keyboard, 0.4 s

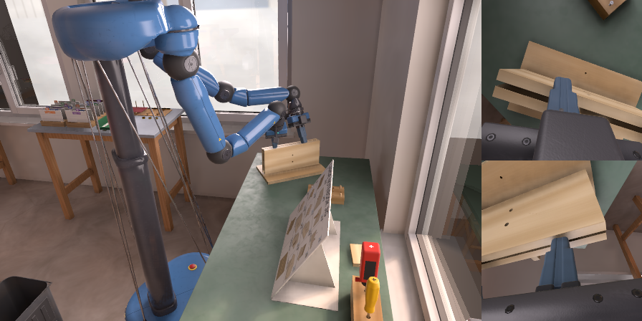R 117 688 1491, -2 90 44, -99 3 -10, 0. L 256 689 1518, 20 90 -38, -90 2 -43, 0. Base. Camera 1648, -3 46 89, 100 6 0

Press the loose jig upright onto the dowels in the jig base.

R> f5 L> f4
